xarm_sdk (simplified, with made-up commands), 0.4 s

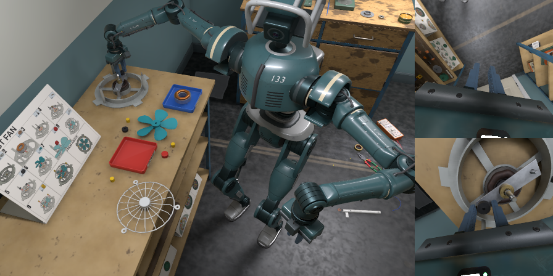R 224 -725 72, 0 0 -100, 97 25 0, 33. L 429 366 149, 0 0 -100, 20 98 0, 20. Base. Camera 903 475 1065, -48 -45 -75, -67 74 -2
right.set_servo_cartesian([223.8, -725.3, 72.3, 179.9, 0.0, 104.4])
right.set_gripper_position(257)
left.set_servo_cartesian([429.0, 365.7, 149.1, -179.9, -0.1, 168.5])
left.set_gripper_position(155)
base.move(0.0, 0.0, 0.0)

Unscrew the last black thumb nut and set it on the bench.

right.set_servo_cartesian([223.7, -725.3, 72.2, 179.9, 0.0, 53.4])
base.move(0.0, -0.1, 0.0)
